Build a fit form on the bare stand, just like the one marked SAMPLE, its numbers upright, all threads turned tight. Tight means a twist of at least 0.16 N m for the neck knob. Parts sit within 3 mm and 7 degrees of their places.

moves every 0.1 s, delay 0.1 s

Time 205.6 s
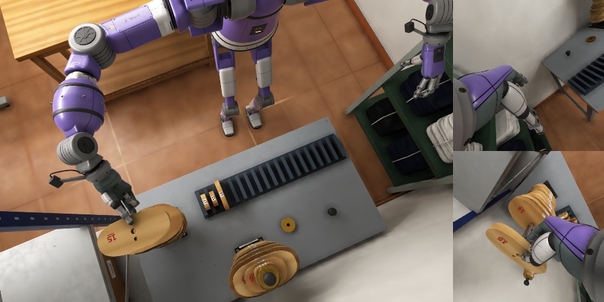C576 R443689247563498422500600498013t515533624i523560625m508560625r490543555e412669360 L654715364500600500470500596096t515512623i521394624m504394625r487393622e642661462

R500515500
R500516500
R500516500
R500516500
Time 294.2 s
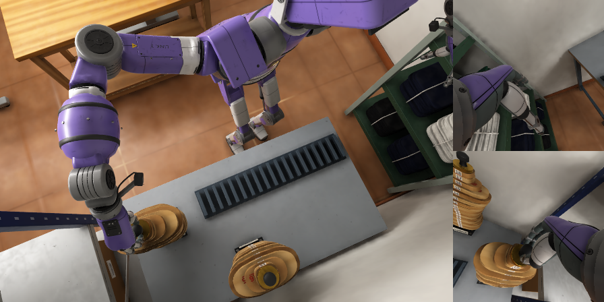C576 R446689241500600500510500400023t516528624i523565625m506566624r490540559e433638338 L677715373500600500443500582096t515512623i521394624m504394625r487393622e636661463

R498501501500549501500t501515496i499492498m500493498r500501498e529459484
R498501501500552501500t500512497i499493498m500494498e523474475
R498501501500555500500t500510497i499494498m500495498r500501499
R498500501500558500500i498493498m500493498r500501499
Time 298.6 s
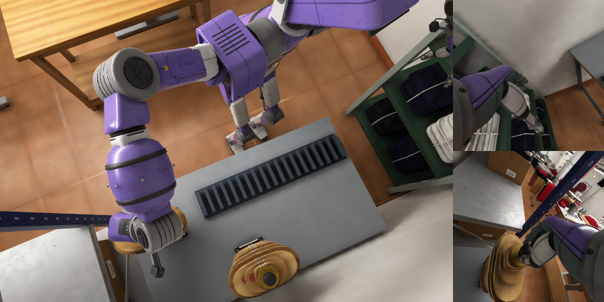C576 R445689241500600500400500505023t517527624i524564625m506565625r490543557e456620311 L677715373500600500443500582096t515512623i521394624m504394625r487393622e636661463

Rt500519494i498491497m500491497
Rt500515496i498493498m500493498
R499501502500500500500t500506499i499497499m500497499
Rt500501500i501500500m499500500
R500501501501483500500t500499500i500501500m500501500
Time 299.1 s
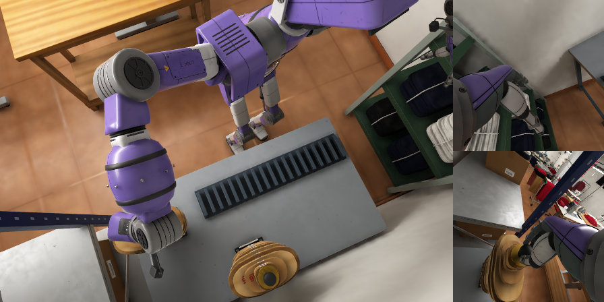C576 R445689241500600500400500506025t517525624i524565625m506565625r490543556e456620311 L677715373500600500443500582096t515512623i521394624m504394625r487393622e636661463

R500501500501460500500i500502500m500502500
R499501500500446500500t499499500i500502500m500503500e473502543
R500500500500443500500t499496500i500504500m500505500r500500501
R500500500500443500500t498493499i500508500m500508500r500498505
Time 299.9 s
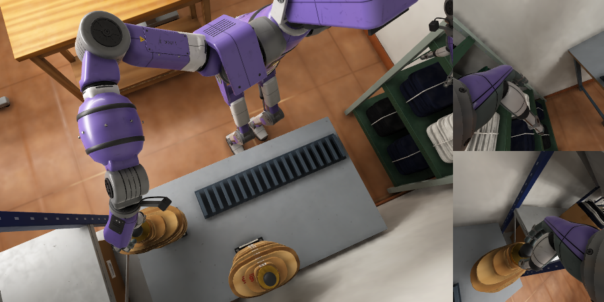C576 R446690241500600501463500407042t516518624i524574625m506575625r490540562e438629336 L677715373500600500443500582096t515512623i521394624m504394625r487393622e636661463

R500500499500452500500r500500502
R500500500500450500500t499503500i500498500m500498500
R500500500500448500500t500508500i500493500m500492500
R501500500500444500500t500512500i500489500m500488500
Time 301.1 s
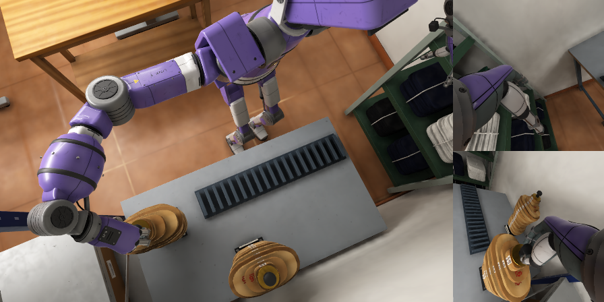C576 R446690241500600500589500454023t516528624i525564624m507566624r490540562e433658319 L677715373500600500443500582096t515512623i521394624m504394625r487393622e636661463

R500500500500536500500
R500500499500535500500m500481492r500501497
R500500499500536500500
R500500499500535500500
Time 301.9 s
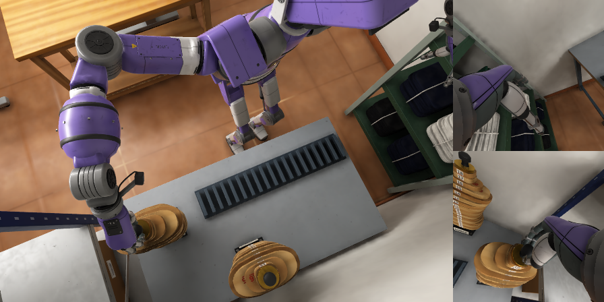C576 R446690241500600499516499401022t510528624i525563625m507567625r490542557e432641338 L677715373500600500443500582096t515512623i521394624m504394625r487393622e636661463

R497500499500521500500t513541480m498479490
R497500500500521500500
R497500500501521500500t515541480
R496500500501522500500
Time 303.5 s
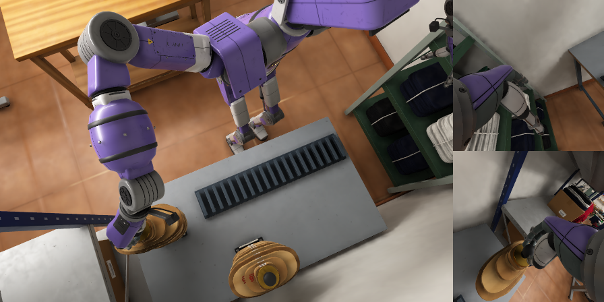C576 R447690240500600499433499426018t501531622i525559624m506569625r490543556e445621330 L677715373500600500443500582096t515512623i521394624m504394625r487393622e636661463

R494499503501500500500t500499500i500501500m499500500
R494500503501500501500t500499500m499501500
R495500503501499501500t500499499i499501499m500502499
R497500502501494500500t500498500i499500500m500503500
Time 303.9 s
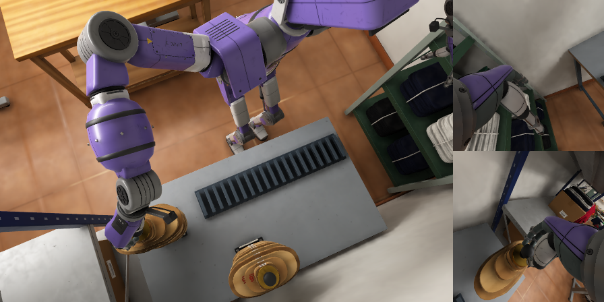C576 R446690240500600499435500424023t501528622i527563624m505569626r490543556e444622331 L677715373500600500443500582096t515512623i521394624m504394625r487393622e636661463

R498500502501478500500t505490501i500507500m500508500r500499503
R498500502501461500500t509490502i498512501r500499505
R498500501500452500500t510493502i497513501m501504500r500499505
R499500499500450500500t508498501i498506501m501499500r500499506
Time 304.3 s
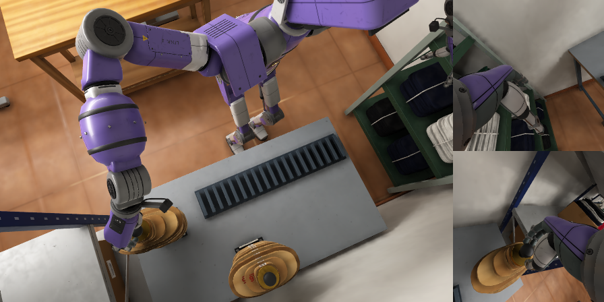C576 R446690241500600500459500409038t506521623i526570625m505576625r490542559e440626336 L677715373500600500443500582096t515512623i521394624m504394625r487393622e636661463

R500500499500451500500i499500500r500499505
R501501499500450500500t503500500m500498500r500499504
R500501500500449500500
R500500500500447501500
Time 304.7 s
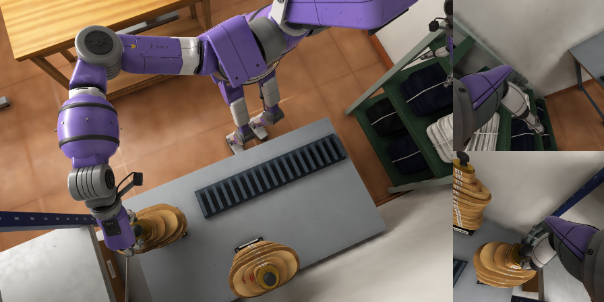C576 R446689241500600500519500402042t513519624i524576625m506576625r490541565e431645337 L677715373500600500443500582096t515512623i521394624m504394625r487393622e636661463

R500500500500448501500
R501500500500448501500i500499500m500499500
R501500501500461500500t501506500i500494500m500493500
R501501501501479500500t501511500i500488500m500488500
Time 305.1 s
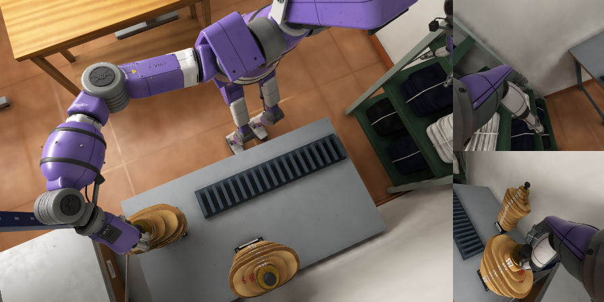C576 R446689241500600499585499448042t514519624i524575625m506575625r490540566e432657321 L677715373500600500443500582096t515512623i521394624m504394625r487393622e636661463

R499501501501493501500t500511500i500488500m500488500
R499500501500496501500t500498500i500495500m500495500
R500501500500497501500t500502500m500497499
R500501500501497501500t502520494i499492497m500490495r500500498
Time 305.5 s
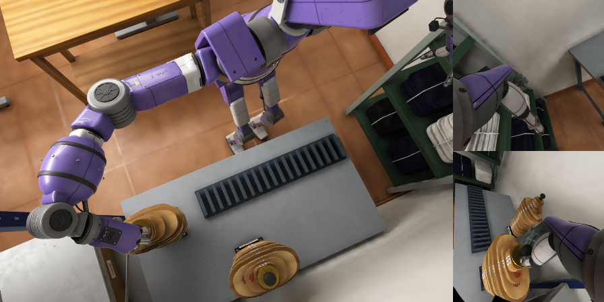C576 R446689241501600499594499467027t515524625i524565626m506566626r490540566e435659315 L677715373500600500443500582096t515512623i521394624m504394625r487393622e636661463

R499500501501503500500t504536486i498485494m499483492r500500497
R499500500500512500500t505543480i497480492m499479489r500500497
R500500500500519500500t504541481m499479490r500500497
R500500500500521500500r500500497
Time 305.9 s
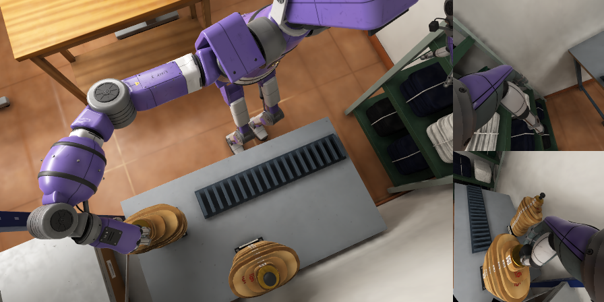C576 R446690241500600500592500462023t515526624i525563625m506565625r490540563e434659316 L677715373500600500443500582096t515512623i521394624m504394625r487393622e636661463

R500500499500521500500t507540481m499477489r500500497
R499500499499520500500t510540481r500500497
R499500499499521500500
R499500499500521500500t513539482i496484494r500501498
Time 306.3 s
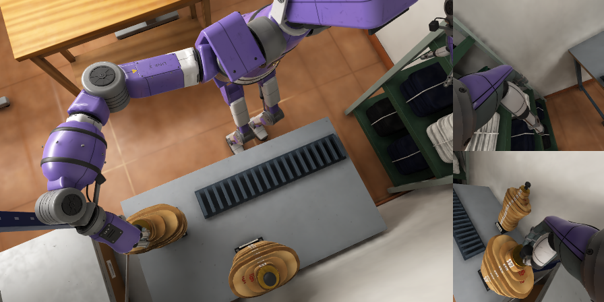C576 R446690241500600500578500437022t509527624i525561624m511566625r490540559e431655325 L677715373500600500443500582096t515512623i521394624m504394625r487393622e636661463

R498500499500521500500t516537484i496486495m493477490r500501498
R498500499500521500500t518535485i496488495m493479490
R497499498500522501500t521533487i496490496m495480491r500501499
R497499498500522501500t524531488i496491496
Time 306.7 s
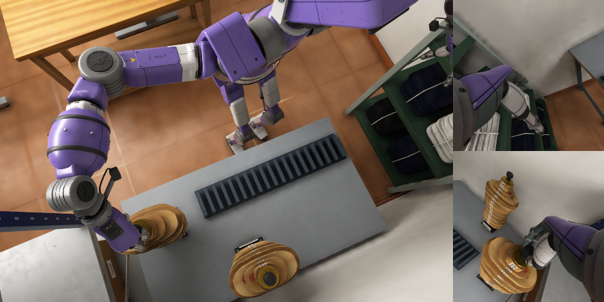C576 R447690241501600500558500418020t503528622i525559624m506567626r490541557e430652332 L677715373500600500443500582096t515512623i521394624m504394625r487393622e636661463

R496499498499517501500t526531488m499479491r500501499
Rt527531488i496489496m499480491r500501499
hold
Rt524532487i496487495
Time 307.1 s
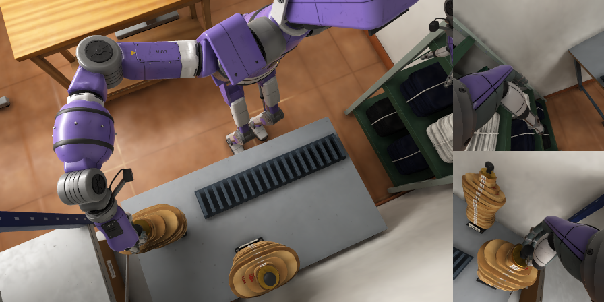C576 R446690241500600500540500408020t506528623i525560624m505566626r490543556e430648336 L677715373500600500443500582096t515512623i521394624m504394625r487393622e636661463

Rt517530490i496488496m500482492
R497500499500501500500t511514497i498495498m500491497
R497500499500499500500t500499500i500501500m500500501
R497500499500498500500m500501500
R498500499500498501500t500499500i500501500m500501500
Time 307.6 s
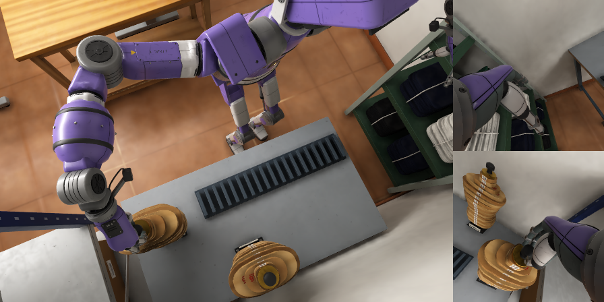C576 R446690241501600500541499409023t506527623i526562625m505567626r490543556e430648335 L677715373500600500443500582096t515512623i521394624m504394625r487393622e636661463

R498500500501497501500t500499500i500501500m500502499
R499500500500496501500t500497499i500503499m500504499
R499492500500497500500t504492500i500510500m500508499r500498505
R500480500t506488501i498517500m501512500r500499505
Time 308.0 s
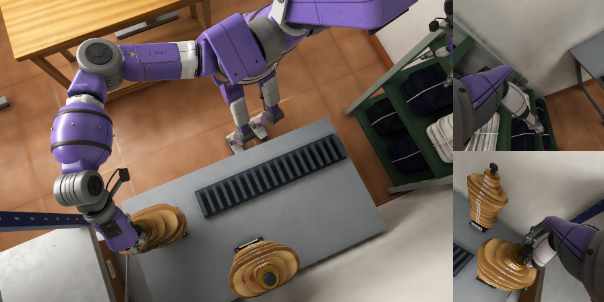C576 R446689241500600500545500411028t506525623i526565625m505570626r490543556e430649334 L677715373500600500443500582096t515512623i521394624m504394625r487393622e636661463

R508469505500497500500t506485501i498519500m501515500r500499506
R520464511500494500500t504486501i498516500m501514500r500499505
R531472519500489500500t503491500i499508500m501508499r500499505
R539484524500484500500
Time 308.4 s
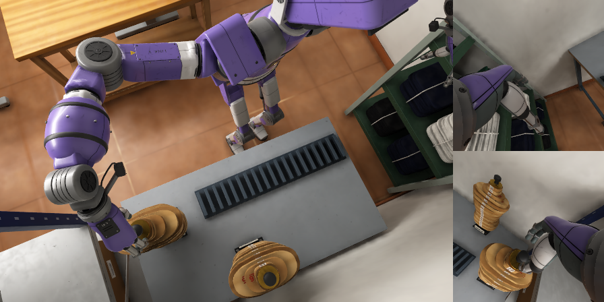C576 R449679243500600500550500413062t513509624i524586625m506586626r490541562e430647334 L677715373500600500443500582096t515512623i521394624m504394625r487393622e636661463

R542493526500481500500m500501500
R544496526501480499500e499501505
R537498522501483499500
R528498517501487500500
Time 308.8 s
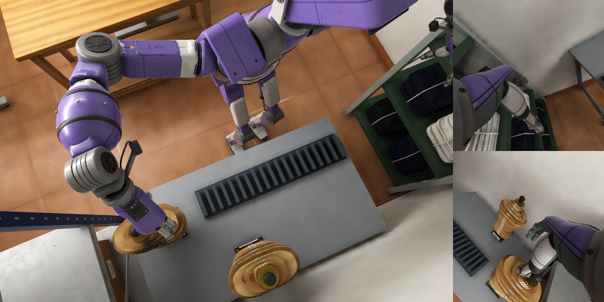C576 R466674253500600499569500428070t515505624i524589625m506590625r490541566e430647337 L677715373500600500443500582096t515512623i521394624m504394625r487393622e636661463

R516499510500492500500
R506500504
R501500501
hold
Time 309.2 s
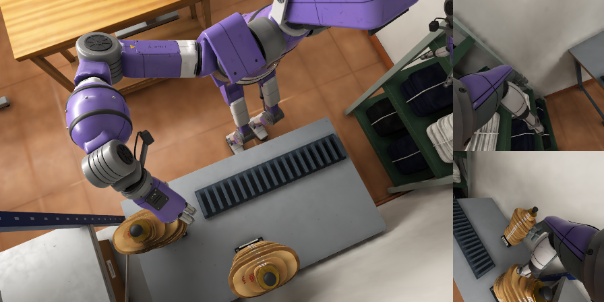C576 R473673258499600500578500437070t515505624i524589625m506590625r490541566e430647337 L677715373500600500443500582096t515512623i521394624m504394625r487393622e636661463

hold
hold
hold
hold
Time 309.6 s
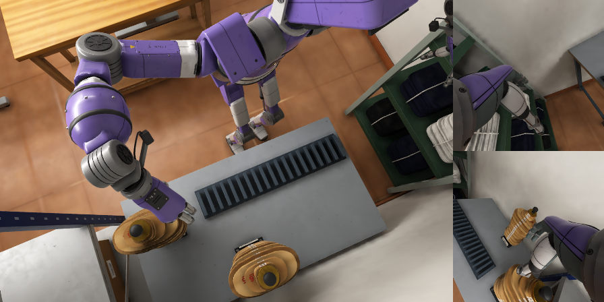C576 R473673258500600500578500437070t515505624i524589625m506590625r490541566e430647337 L677715373500600500443500582096t515512623i521394624m504394625r487393622e636661463

hold
hold
hold
hold
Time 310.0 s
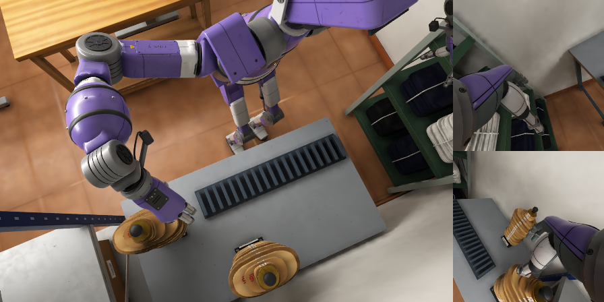C576 R473673258500600500578500437070t515505624i524589625m506590625r490541566e430647337 L677715373500600500443500582096t515512623i521394624m504394625r487393622e636661463

done
